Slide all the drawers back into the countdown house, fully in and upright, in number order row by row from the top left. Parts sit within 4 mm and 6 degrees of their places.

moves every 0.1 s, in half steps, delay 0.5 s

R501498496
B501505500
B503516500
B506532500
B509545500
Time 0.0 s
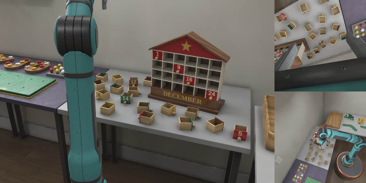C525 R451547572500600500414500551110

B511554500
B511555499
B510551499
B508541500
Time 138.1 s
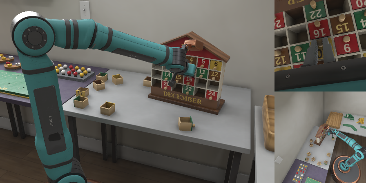C525 R563622557539556573412500547013

hold
hold
hold
hold
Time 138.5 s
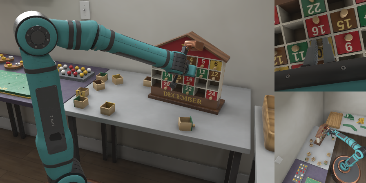C525 R564622559541550576412500548013

R485492482500498500500
R469484467497496501500
R438464463492488504500
R413444476486478506500
R392426501476468509500
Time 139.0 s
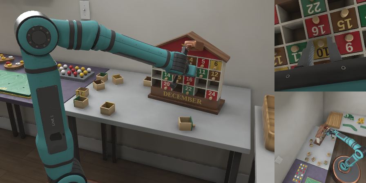C525 R565622559541550576412500548030

R384418522472462510537
R382416540468458509500
R384418549466456508500
R386420560464456507500
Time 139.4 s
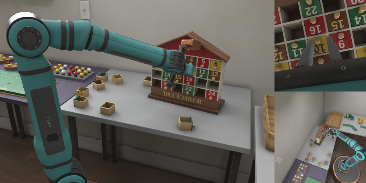C525 R556617554535554577409500541030

R390426568463454505500
R399436581460452502500
R408450590459448497500
R425472602458446495500
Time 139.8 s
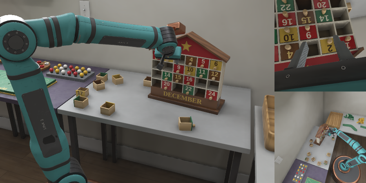C525 R535603560513569571402501518067

R442494610457446490500
R467522616456446488500
R488544616459446485500
R511568609462448482500
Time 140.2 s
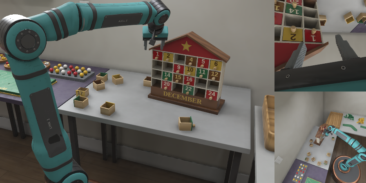C525 R518592571497584555400501493067

R530582598465450478500
R546594586469454478500
R557602579472456476500
R564608571476458476500
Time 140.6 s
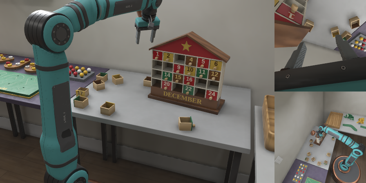C525 R510594594489597523410500456067

R565612565477460474500
R569612560481460473500
R570612558482460471500
R569610554486462472500
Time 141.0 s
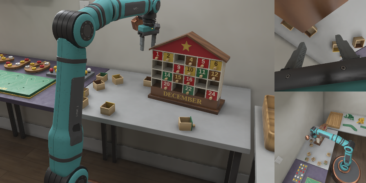C525 R517610611499600500428500431067

R564604548488466473500
R554584536492472479500
R538558525495480484500
R519528512499488491500
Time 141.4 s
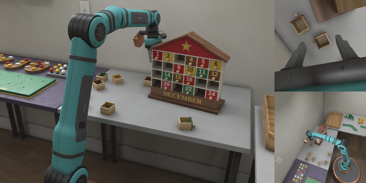C525 R528629621515598490445499416067

hold
hold
R501496498
hold
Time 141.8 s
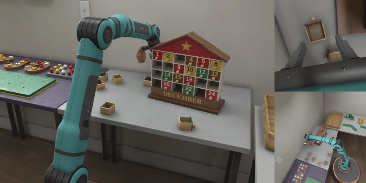C525 R539647630532594487464499407067

hold
hold
hold
hold
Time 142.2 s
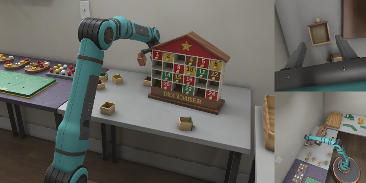C525 R541650631535593487467500406067

hold
R506514496
R511530493
R516546490
R518548491500502500500
R515542492
R512534495
R506524496
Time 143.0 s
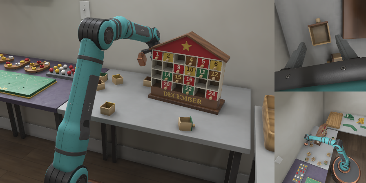C525 R541650631535593488467500406067

R503514497
hold
hold
R500498500500500500480
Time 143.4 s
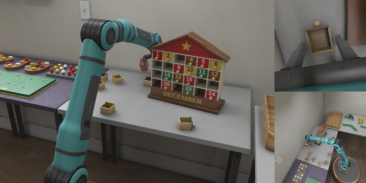C525 R545660630535593487466500406067

hold
hold
hold
hold
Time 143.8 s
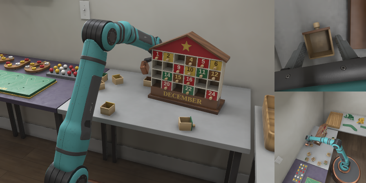C525 R545663629535593487466500406067

hold
hold
hold
R499496497501500498495
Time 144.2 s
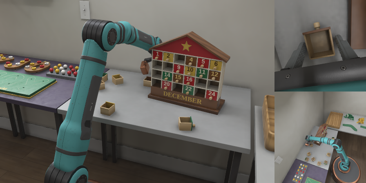C525 R545663630535593487466500406056

hold
hold
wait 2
R499476497
R491454495500506500500
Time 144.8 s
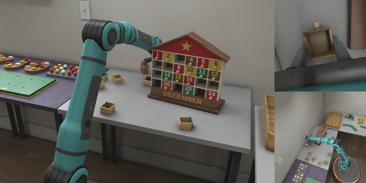C525 R545663629535593487466500406051

R466430483500520500500
R436424471500538500500
R409430456500552500500
R394444445498562499500
R389468433498566499500
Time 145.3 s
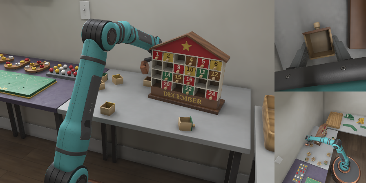C525 R545659629535593487465500406051

R390486423498568499500
R396502410499568502500
R404514400499568502500
R413522390501568503500
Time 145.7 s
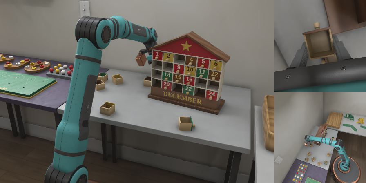C525 R533648624532593479444501417051

R421526385501566503500
R426532382501564503500
R432536386500560500500
R445546409500546500500
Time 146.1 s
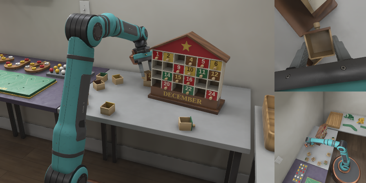C525 R514646610521592468415501447051

R462552435500532500500
R481548467499518502500
R492538485499508502516
hold
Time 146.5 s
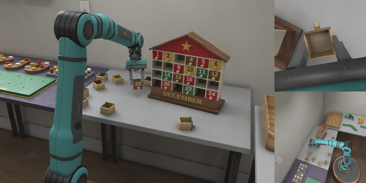C525 R498653587504593462400500491051

R499506497
hold
hold
hold
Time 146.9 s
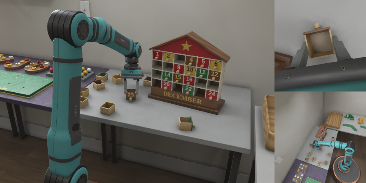C525 R493661579498593462400500506066

R499480491503500499500
R499460483504500499500
R499440477517500499500
R500436475534500498500
R498454474551498497500
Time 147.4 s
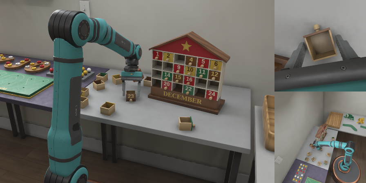C525 R493662578498593462400500506067

R500478475564498495463
R499498477570498497500
R499502477573498496500
R498498474573500496500
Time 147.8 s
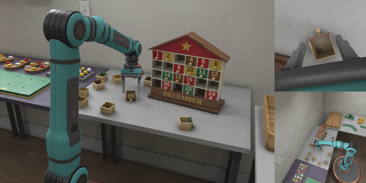C525 R493656576498595468400500506067

R498494474573500496500
R498494474570502497500
R500494475562502497500
R500494479547504496500
